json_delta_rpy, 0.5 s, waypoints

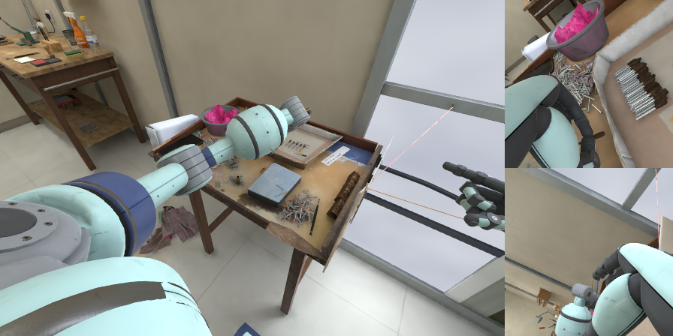R 482 -59 266, -26 95 17, 96 27 -5, 72, tips 15 -12 123, 15 105 124, 6 44 75, -10 40 66. L 633 390 31, 0 0 -100, -1 -100 0, 0, tips 17 -38 106, 19 -51 108, 7 -43 68, -10 -41 60. Camera 115 50 519, 59 45 -67, 60 -80 -1

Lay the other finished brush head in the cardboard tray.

{"right": {"position": {"x": -0.1, "y": -0.1, "z": 0.0}, "rotation": {"roll": 0.0, "pitch": -0.1, "yaw": 0.0}, "thumb": {"thumb_x": -0.2, "thumb_y": 0.3, "thumb_z": 0.1}, "index": {"index_x": 0.2, "index_y": 0.1, "index_z": 0.4}, "middle": {"middle_x": -0.1, "middle_y": -0.7, "middle_z": 0.6}, "ring": {"ring_x": -0.1, "ring_y": -0.4, "ring_z": 0.7}}, "left": {"position": {"x": 38.4, "y": -26.0, "z": 38.4}, "rotation": {"roll": 10.0, "pitch": -10.2, "yaw": -23.0}, "thumb": {"thumb_x": 0.4, "thumb_y": -3.5, "thumb_z": -2.3}, "index": {"index_x": 0.7, "index_y": 4.0, "index_z": -2.4}, "middle": {"middle_x": 0.0, "middle_y": -1.1, "middle_z": -3.7}, "ring": {"ring_x": 0.0, "ring_y": -1.0, "ring_z": -2.1}}}
